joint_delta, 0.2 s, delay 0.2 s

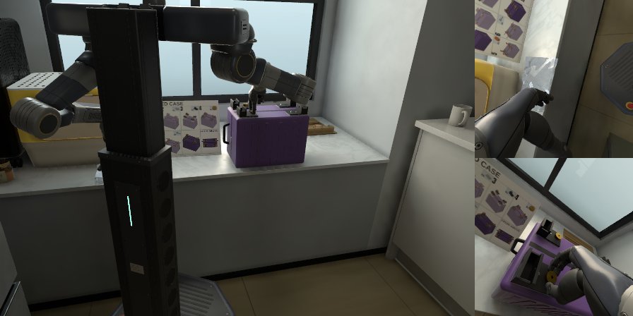R joints 33 70 -81 70 59 -54 16, 644 -132 961, 1 0 -100, 93 38 1, 19, tips 14 30 123, 24 64 125, 6 64 125, -10 40 61, -21 40 55. L joints -13 -57 17 129 0 -63 -1, 127 306 812, -44 26 -86, -90 -4 44, 96, tips 15 12 123, 21 -106 124, 4 -106 125, -13 -107 122, -28 -104 102. Torso joints 638. Base. Camera -821 -504 1392, 87 26 -41, 30 -95 3

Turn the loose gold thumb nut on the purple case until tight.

R423501493514280338948485t503519493i498490497m500491496r500500497l500501497 L499501501502501497499500 T499 B500500500
